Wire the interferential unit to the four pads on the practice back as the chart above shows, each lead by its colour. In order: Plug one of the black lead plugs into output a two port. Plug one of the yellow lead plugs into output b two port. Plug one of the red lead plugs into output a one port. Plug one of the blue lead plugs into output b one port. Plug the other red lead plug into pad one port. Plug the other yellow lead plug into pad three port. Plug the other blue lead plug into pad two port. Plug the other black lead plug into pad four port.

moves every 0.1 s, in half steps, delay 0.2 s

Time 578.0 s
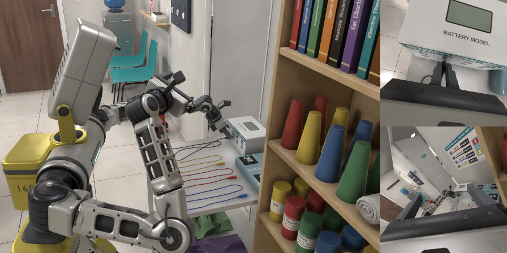C526 R498583479546507589579542456110e492637392 L545688598553583517530500405011e444646585

hold
hold
hold
L508500502
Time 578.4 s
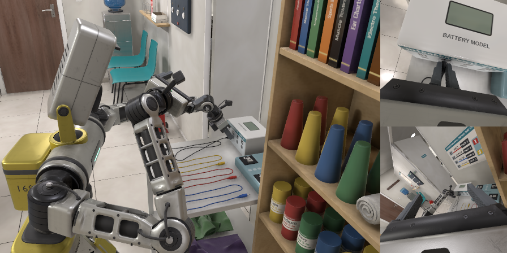C526 R498583479546507589579542456110e492637392 L546688598553583517530500405011e446646584

L503500501501500494515
hold
hold
hold
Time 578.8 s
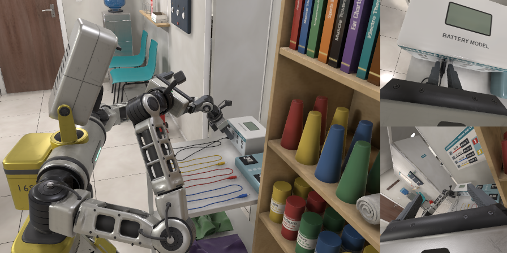C526 R499583479546507589579542456110e492637392 L547688598554582517530500405026e445646585

L498498501
L494486499
L487470494
L478454481
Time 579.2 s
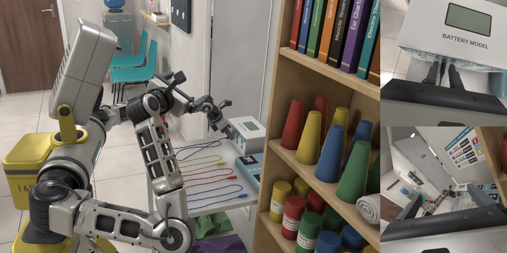C526 R498583479546507589579542456110e492637392 L546688598555582517530500405026e445646585

L470450464
L462464439
L456486414500498500504
L455500403
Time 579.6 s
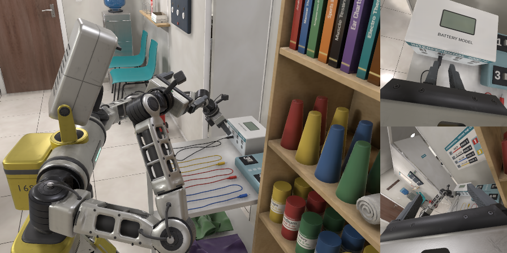C526 R498583479546507589579542456110e492637392 L541678593555582518530500405026e440643587

L456506400
L459508401
L459508405498498501500
L463510415
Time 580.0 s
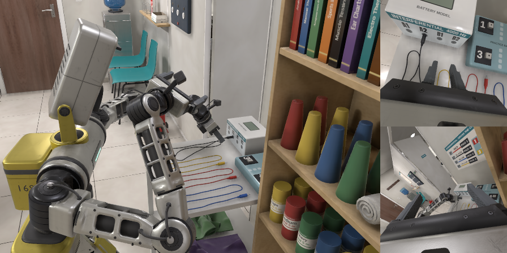C526 R498583479546507589579542456110e492637392 L532678572555581518531500405030e435641589

L470512429
L481520451
L489524471
L494522487
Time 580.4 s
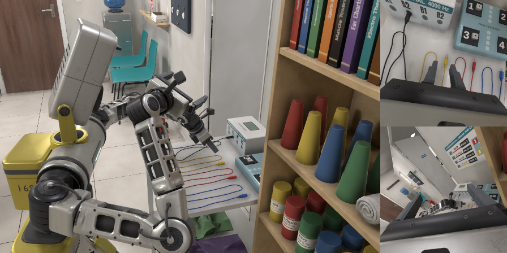C526 R498583479546507589579542456110e492637392 L525680555555582518532500405030e437644588

L498516497
L500510500
L501506502
hold
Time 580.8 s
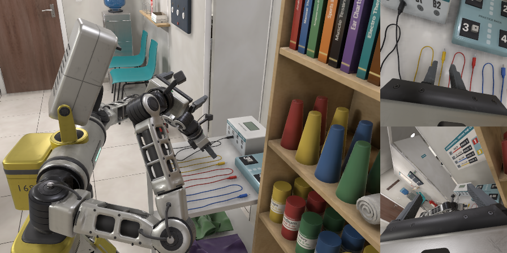C526 R498583479546507589579542456110e492637392 L523684553555582518532500405030e438645588

L500500500
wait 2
L509508504500498500500
L520516506e515504493
L532528510500496500500e520510490
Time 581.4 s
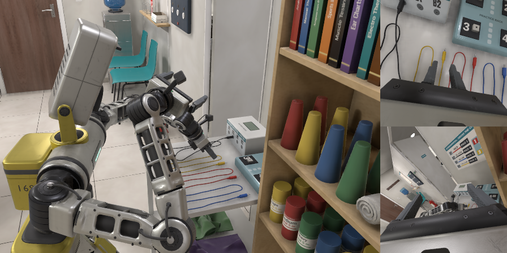C526 R498583479546507589579542456110e492637392 L524684553555582518532500405030e437646588

L538532512500496500500
L534534512500496500500
L524532508500496500500
L512526504
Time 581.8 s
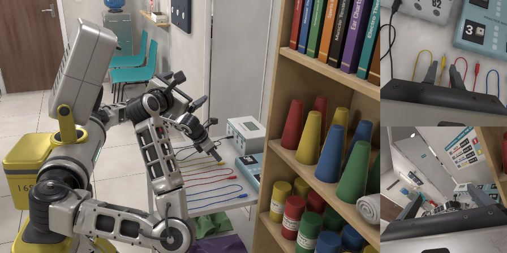C526 R498583479546507589579542456110e492637392 L530690555554582520534500406030e441648586

L504520502
L500512500
L500506500
hold
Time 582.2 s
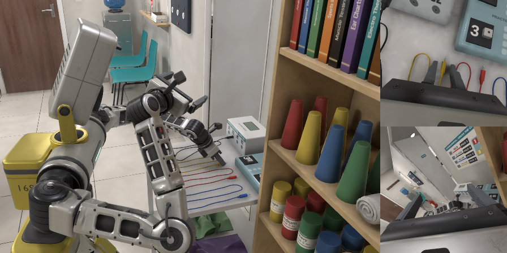C526 R498583479546507589579542456110e492637392 L533695556553582521536500407030e443651584

hold
L500500500500500500470
hold
hold
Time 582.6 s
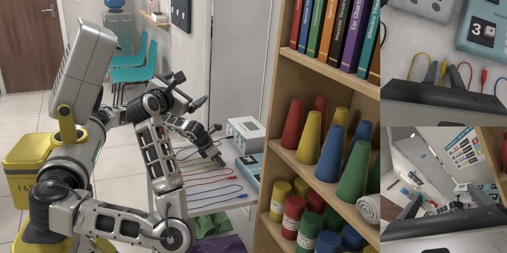C526 R498583479546507589579542456110e492637392 L533696556553582521536500407030e443651584

hold
hold
hold
L500486500
L501472502
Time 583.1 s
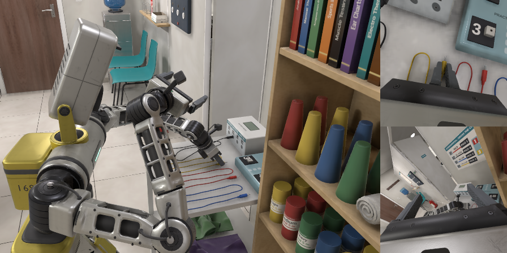C526 R498583479546507589579542456110e492637392 L533696556553582521536500407011e443651584

L510462515500502500500
L521462529500504500500
L533474548500506500500
L541488562500506500500
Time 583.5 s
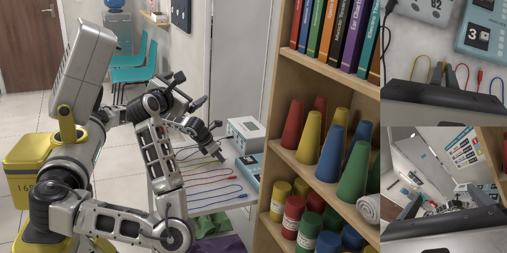C526 R498583479546507589579542456110e492637392 L534691557554582520536500407011e443649584

L540496560500506500500
L536498546
L530500529502502499500
L525500517
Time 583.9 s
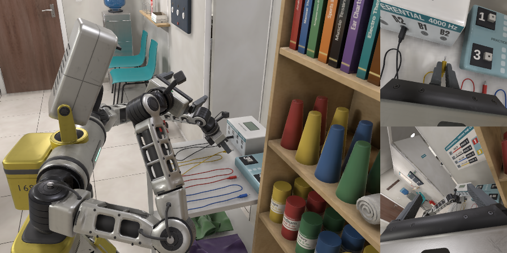C526 R498583479546507589579542456110e492637392 L542688569554582518531500405011e445648584

L518500510
L512500504
L507500503
hold
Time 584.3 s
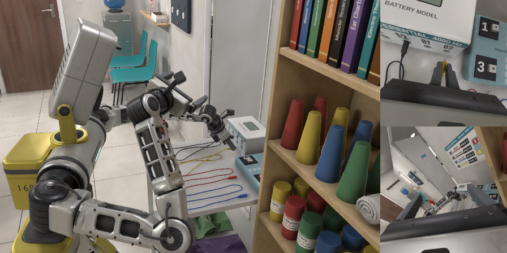C526 R498583479546507589579542456110e492637392 L547688573554582517530500405011e448648583

hold
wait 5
L501500502
L506500501500502500500
L511500503
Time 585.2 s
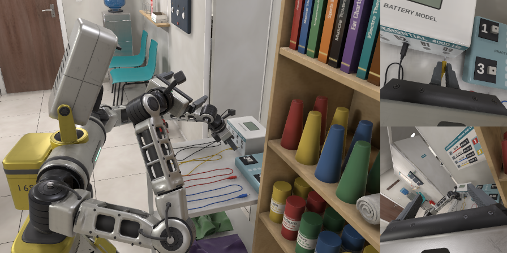C526 R498583479546507589579542456110e492637392 L548688574555582518531500405011e448648582

L512500504
L511500503
L511498503
L512500504
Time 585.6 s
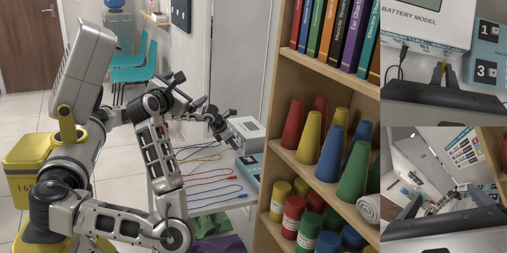C526 R498583479546507589579542456110e492637392 L550688574555582517530500404011e450649582

L512500504
L515500505
L515500505
L518500505
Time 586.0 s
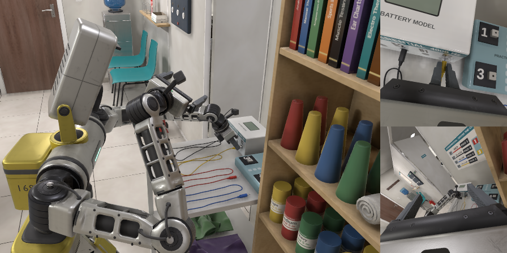C526 R498583479546507589579542456110e492637392 L552688575554582517530500405011e451649580

L520500506
L519500507
L513500506
L510500505
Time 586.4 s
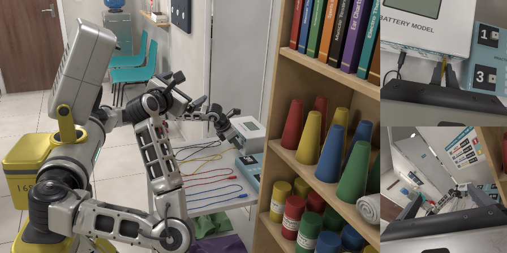C526 R498583479546507589579542456110e492637392 L553688575554583517530500405011e453649579

hold
hold
L504500502
L501500502501500497515
L500500500
